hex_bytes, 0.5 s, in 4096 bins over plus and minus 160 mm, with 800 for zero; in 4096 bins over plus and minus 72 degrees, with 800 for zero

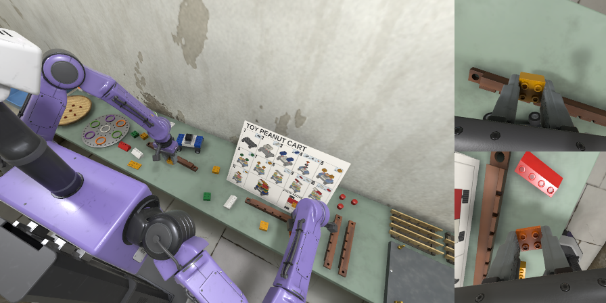R 246 823 249, 0 100 2, -2 2 -100, 31. L -262 816 582, 1 100 1, -94 0 35, 31. Base. Camera 896, 0 79 61, 100 0 0

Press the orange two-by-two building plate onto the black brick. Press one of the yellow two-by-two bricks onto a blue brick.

39C38F5E98037FD823FFF792CD1542801805C3BFFF800800800
